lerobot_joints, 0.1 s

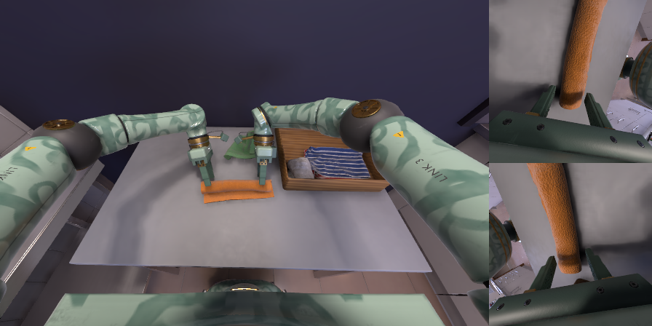R joints 94 1 -126 49 -77 104 -86, 472 -59 844, -55 2 -83, 83 1 -55, 56. L joints 86 21 -103 63 151 -107 -14, 467 126 844, -54 -18 -82, -83 -2 56, 56. Torso joints 310. Base. Head 0 52. Camera 153 0 1338, 62 0 -79, 0 -100 0
{"right_j1.pos": 94.0, "right_j2.pos": 0.7, "right_j3.pos": -125.6, "right_j4.pos": 48.8, "right_j5.pos": -77.3, "right_j6.pos": 103.9, "right_j7.pos": -86.1, "right_grip.pos": 51, "left_j1.pos": 85.8, "left_j2.pos": 21.1, "left_j3.pos": -102.6, "left_j4.pos": 62.9, "left_j5.pos": 151.3, "left_j6.pos": -106.8, "left_j7.pos": -14.3, "left_grip.pos": 51, "t1.pos": 309.7, "forward.pos": 0.0, "left.pos": 0.0, "turn_left.pos": 0.0, "pan.pos": 0.0, "tilt.pos": 52.0}

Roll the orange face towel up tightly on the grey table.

{"right_j1.pos": 91.5, "right_j2.pos": -1.5, "right_j3.pos": -126.8, "right_j4.pos": 43.2, "right_j5.pos": -77.4, "right_j6.pos": 107.0, "right_j7.pos": -89.9, "right_grip.pos": 48, "left_j1.pos": 84.1, "left_j2.pos": 19.6, "left_j3.pos": -102.6, "left_j4.pos": 59.4, "left_j5.pos": 152.1, "left_j6.pos": -108.0, "left_j7.pos": -15.5, "left_grip.pos": 48, "t1.pos": 309.7, "forward.pos": 0.0, "left.pos": 0.1, "turn_left.pos": 0.0, "pan.pos": 0.1, "tilt.pos": 52.0}
